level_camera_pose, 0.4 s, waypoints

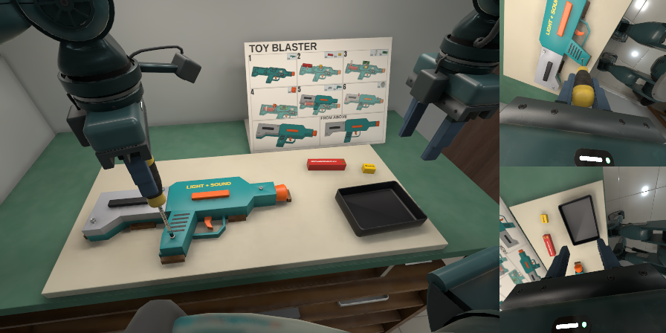R 277 238 316, 1 100 0, 12 0 -99, 52. L -142 238 232, 0 100 1, 35 1 -94, 29. Base. Head -19 43. Camera 460, 0 68 73, 100 0 0
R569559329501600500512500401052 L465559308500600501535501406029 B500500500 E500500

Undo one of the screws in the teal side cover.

L465560308500600501598501479000
